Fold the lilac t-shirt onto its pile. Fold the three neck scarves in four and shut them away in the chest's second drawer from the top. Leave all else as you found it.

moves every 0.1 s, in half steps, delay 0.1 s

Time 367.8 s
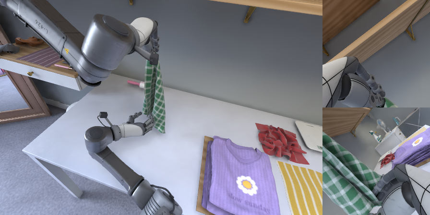C542 R493622367531521593595500468034t514525634i525576635m506576636r489577631e511630267 L500545372521576561476565428000t517458635i526446636m508445636r489448631e399495339

Lt506456476
Lt506456476
Lt506456476
Lt506456476
Lt506456476
R497498500 Lt506456476
Lt506456476
Lt506456476
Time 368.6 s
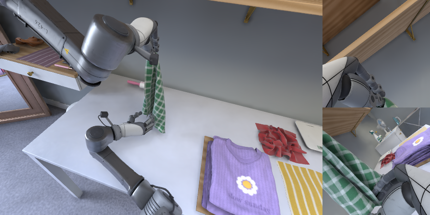C542 R493622368531521593595500468034t514525634i525576635m506576636r489577631e511630268 L500545372521576561476565428000t517458635i526446636m508445636r489448631e399495339

Lt506456476
Lt506456476
Lt506456476
Lt506456476
Lt506456476
Lt506456476
Rt500501500i500499500m500498500r500499500 Lt506456476
Rt501505500i500495500m500494500r500496500 Lt506456476
R500498497r500495500 Lt506456476
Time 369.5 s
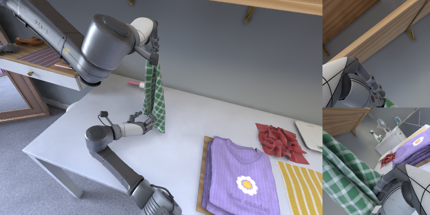C542 R493622368531521593595500468033t514526634i525575635m506575636r489576631e511630268 L500545372521576561476565428000t517458635i526446636m508445636r489448631e399495339

R502498499t501505500i500495500m500494499r500495500 Lt506456476
R503500500t501504500i500495500m500494499r500495500 Lt506456476
R504500502t501504500i500495500m500494500r500495500 Lt506456476
R504500502t501504500i500495500r500495500 Lt506456476
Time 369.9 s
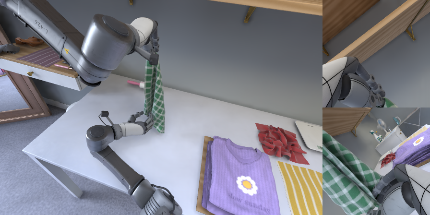C542 R494621368531521593595500468019t516532634i525568636m506567635r489569631e511630268 L500545372521576561476565428000t517458635i526446636m508445636r489448631e399495339

R504500499t501504500i500494500m500495500r500495500 Lt506456476
R504498499t501504500i500494500m500495500r500495500 Lt506456476
R504498499t501504500i500494500m500495500r500495500 Lt506456476
R503500498t501504500i500494500m500495500r500495500 Lt506456476
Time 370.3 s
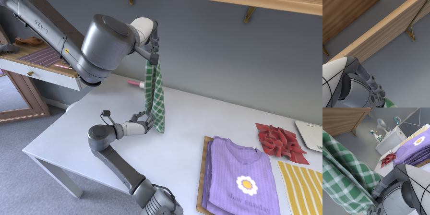C542 R495621369531521593595500468007t516537634i525561636m506560636r489563631e512630268 L500545372521576561476565428000t517458635i526446636m508445636r489448631e399495339

R504500495t501504500i500494500m500494500r500495500 Lt506456476
R504500495t501504500i500494499m500494499r500495500 Lt506456476
R505500497t501504500i500494498m500494499r500495500 Lt506456476
R505500497t501506500r500495500 Lt506456476
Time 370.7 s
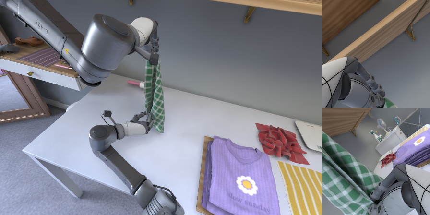C542 R496621369531521593595500468000t517539635i525556636m506555636r489556631e513630267 L500545372521576561476565428000t517458635i526446636m508445636r489448631e399495339

R504500495t501507498i499496499m500498499r500496500 Lt506456476
Rt503524490i496488495m499493496 Lt506456476
Rt505538481i494479490m499488493 Lt506456476
Rt506543476i493475487m499487492 Lt506456476
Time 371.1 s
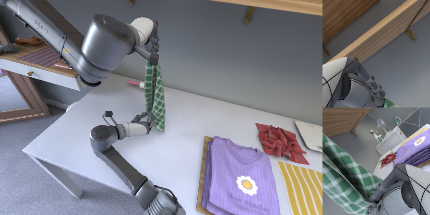C542 R497622368531521593595500468000t517542635i525554636m506552635r489552632e513630267 L500545372521576561476565428000t517458635i526446636m508445636r489448631e399495339

Rt506542477m500490494 Lt506456476
Rt506541477 Lt506456476
Rt505540477 Lt506456476
R498498494t505540477 Lt506456476
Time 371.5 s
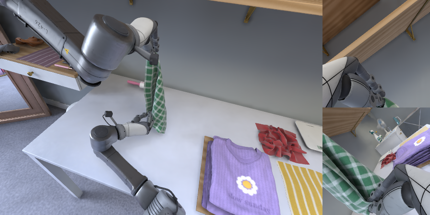C542 R497622368531521593595500468000t517544634i526554636m505547632r489552631e513630267 L500545372521576561476565428000t517458635i526446636m508445637r489448631e399495339

R495494486t505540477 Lt506456476
R494492477t505540477 Lt506456476
R491490470t505540477 Lt506456476
R490486465t505540477e486500500 Lt506456476
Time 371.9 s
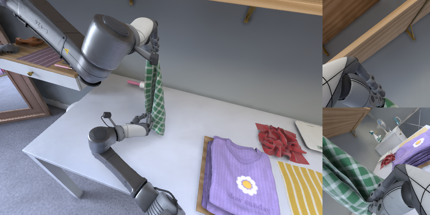C542 R497620365531521593595500468000t517544634i526554636m505547632r489552631e514631266 L500545372521576561476565428000t517458635i526446636m508445636r489448631e399495339

R489484464499500498500t505540477e484504494 Lt506456476
R494484465495496493500t505540477e495504496 Lt506456476
R504482468491492487500t505540477e509504491 Lt506456476
R511478467488488484500t505540477e512506486 Lt506456476
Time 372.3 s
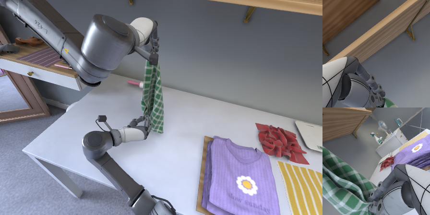C542 R495617358529523593596497471000t517544634i526554636m505547632r489552631e512634260 L500545372521576561476565428000t517458635i526446636m508445636r489448631e399495339

R514478468488488484500t505540477i492475487e513508484 Lt506456476
R514478468488488484500t505540477e518504487 Lt506456476
R511476467488488484500t505539477 Lt506456476
R511480470490488485500t505539477 Lt506456476
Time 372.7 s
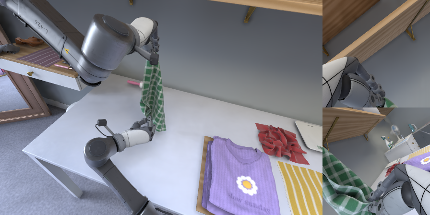C542 R499612351524530592597483481000t518544634i526554636m505547632r489552631e515638252 L500545372521576561476565428000t517458635i526446636m508445636r489448631e399495339

R508486477492492489500t505539477 Lt506456476
R504490485496494491500t505539477 Lt506456476
Rt505539477 Lt506456476
Rt505539477 Lt506456476
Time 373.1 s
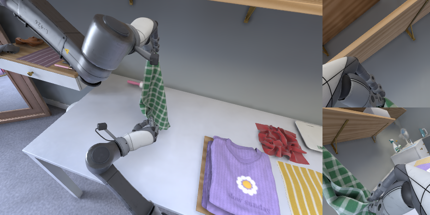C542 R501609347520533592596475488000t518545634i526554636m505547632r489552631e521638249 L500545372521576561476565428000t517458635i526446636m508445636r489448631e399495339

Rt505539477 Lt506456476
Rt505539477 Lt506456476
Rt505539477 Lt506456476
Rt505539477 Lt506456476
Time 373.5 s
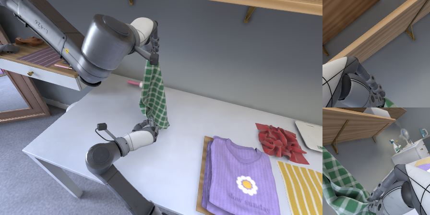C542 R500609347520533592596475488000t518545634i526554636m505547632r489552631e521638249 L500545372521576561476565428000t517458635i526446636m508445636r489448631e399495339

Rt505539477 Lt506456476
Rt505539477 Lt506456476
Rt505539477 Lt506456476
Rt505539477 Lt506456476
